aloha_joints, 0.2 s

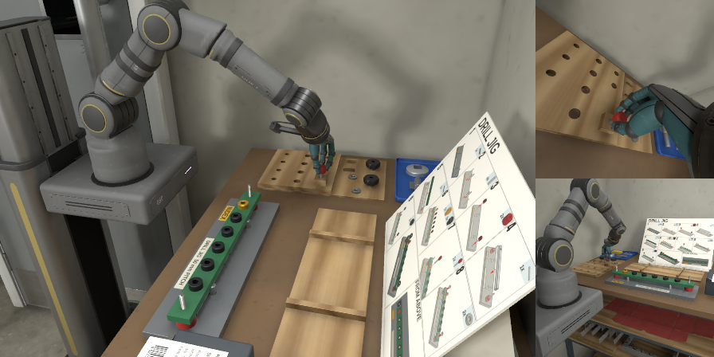R joints 4 36 9 92 43 44 -96, 532 122 61, 0 0 -100, 37 93 0, 14, tips 13 26 104, 21 52 105, 5 53 105. Torso joints 520. Base. Camera 666 -793 534, -25 84 -48, 96 26 -4
[0.076, 0.626, 0.152, 1.614, 0.751, 0.771, -1.670, 0.17, 0.013, 0.026, 0.104, 0.021, 0.052, 0.105, 0.005, 0.053, 0.105, 0.520, 0.000, 0.000, 0.000]

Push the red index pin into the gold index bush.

[0.067, 0.550, 0.135, 1.616, 0.725, 0.821, -1.598, 0.00, 0.015, 0.044, 0.099, 0.019, 0.045, 0.102, 0.005, 0.046, 0.102, 0.520, 0.000, 0.000, 0.000]
